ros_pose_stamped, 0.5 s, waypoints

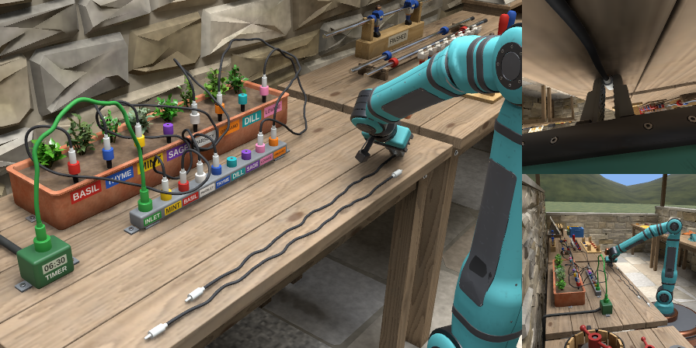R 487 -367 816, 7 -70 -71, 99 11 0, 13. Camera -297 969 1527, 61 -65 -46, -72 -69 1
pose: {position: {x: 0.4874, y: -0.3669, z: 0.8156}, orientation: {x: 0.616, y: 0.688, z: -0.258, w: 0.284}}
gripper: {position: 0.0126}

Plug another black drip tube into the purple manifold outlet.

pose: {position: {x: 0.4874, y: -0.3664, z: 0.8398}, orientation: {x: 0.617, y: 0.689, z: -0.256, w: 0.281}}
gripper: {position: 0.0003}
